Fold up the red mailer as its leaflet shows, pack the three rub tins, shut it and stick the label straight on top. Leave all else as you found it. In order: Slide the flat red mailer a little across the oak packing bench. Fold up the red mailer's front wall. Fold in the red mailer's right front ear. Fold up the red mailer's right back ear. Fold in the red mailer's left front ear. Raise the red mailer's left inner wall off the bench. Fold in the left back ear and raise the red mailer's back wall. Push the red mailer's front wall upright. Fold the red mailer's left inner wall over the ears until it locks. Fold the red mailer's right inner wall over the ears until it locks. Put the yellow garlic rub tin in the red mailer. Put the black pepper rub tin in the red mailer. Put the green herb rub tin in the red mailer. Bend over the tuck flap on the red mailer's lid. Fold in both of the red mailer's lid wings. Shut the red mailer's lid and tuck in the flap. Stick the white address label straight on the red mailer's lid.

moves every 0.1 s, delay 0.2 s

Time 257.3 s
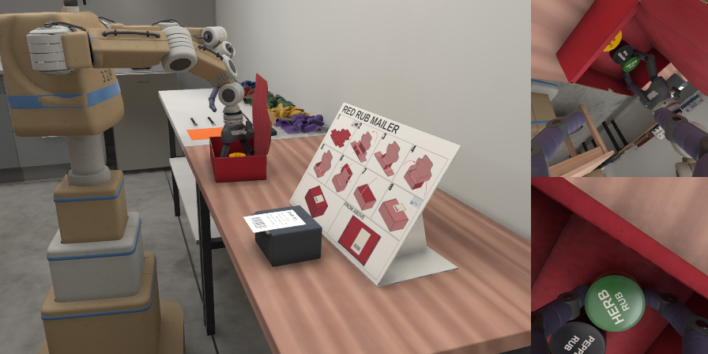C520 R477620589505600493424500436048t500463646i500528646e441527555 L464579641504563422579450464069t500543646i500458647e405526711

Rt500507499i500490498 L500498505497494504500t500495500i500505500
Rt500499500i500500501 L502499515493486510500
R498489499t500498500i500502500 L503500523490481513500t500495500i500505500
R498474499t500496500i500504500 L504500526489479513500t500495500i500505500
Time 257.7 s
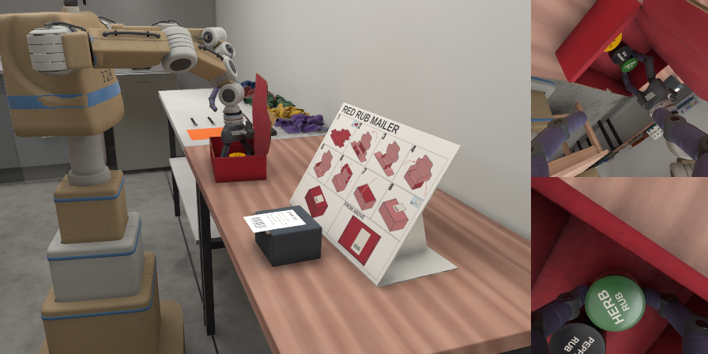C520 R477621589505600493423500436050t500462646i500529646e441527555 L465579644508560420585455474062t500539646i500461647e403528713

R498459498t500491500i500514499 L508499529489479512500t500499500i500502500
R498450497 L512499530489479512500t500495499i500508498
R499448492504502502500t500499500i500509500 L519500520489479513500t500499500i500502500
R501450486511505504500 L527500505489480513500t500493499i500510498
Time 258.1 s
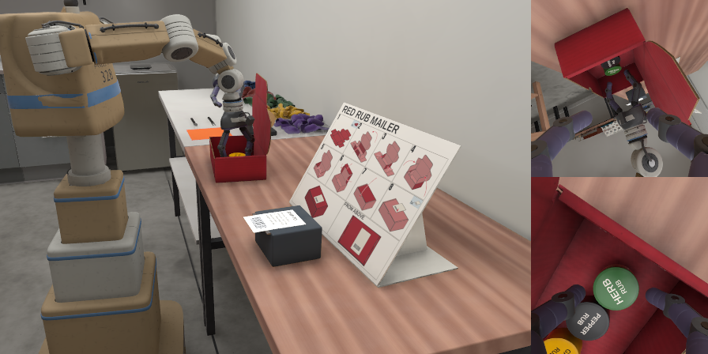C520 R477605589506600494424501436069t500454646i500540646e442516552 L469579657523549416595471509053t500535646i500466646e395534719

R503452478518508505500 L530499492489479513500t500500501i500499501
R505454471523509506500 L526498486489478513500
R505453468524509507500 L516498489492482510500
R505456470521508506500 L505498495497492504500t500501500
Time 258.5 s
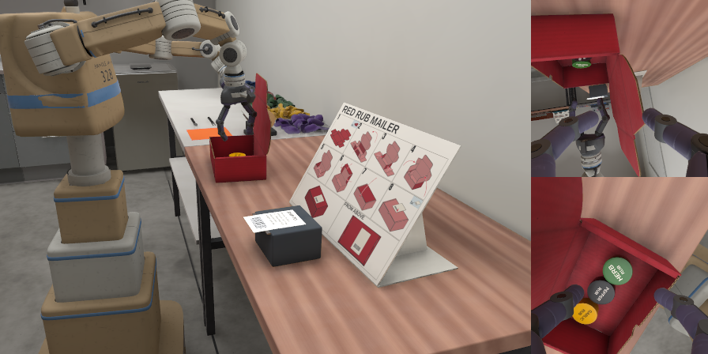C520 R479584582501598517417511445070t500456646i500543646e447504525 L482579657540541418591495542047t500533646i500469646e396541717

R510454472520508505500
R516456475519508505500
R522456482517507504500
R527455491516506504500
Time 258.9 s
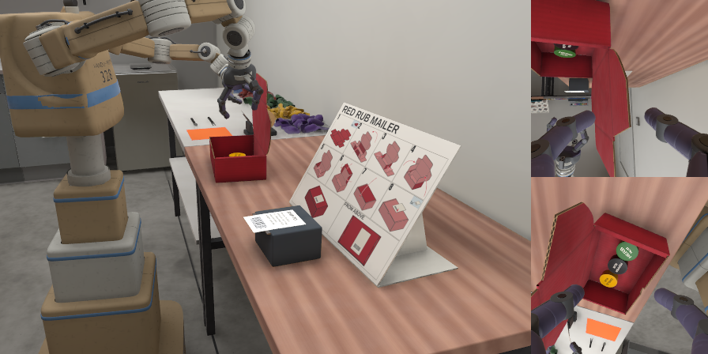C520 R484565571498589546410519460070t500456646i500543646e444502500 L483579656544541420587500549050t500534646i500468647e395542717

R526462507514506504500
R523470523514506504500
R515483535516506504500
R506497539517507504500
